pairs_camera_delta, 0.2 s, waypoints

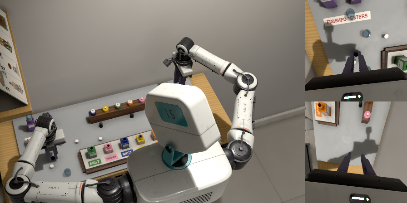R 121 -79 2027, -7 60 80, -35 -77 54, 40. L -438 242 1890, -7 59 80, 93 -24 26, 16. Base. Camera 1728, 7 -59 -80

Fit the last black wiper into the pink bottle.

R: position x=+0 y=+0 z=+0 | L: position x=+21 y=-20 z=-21 grip=-10 | base forward=+0 left=+0 turn_left=+0.0
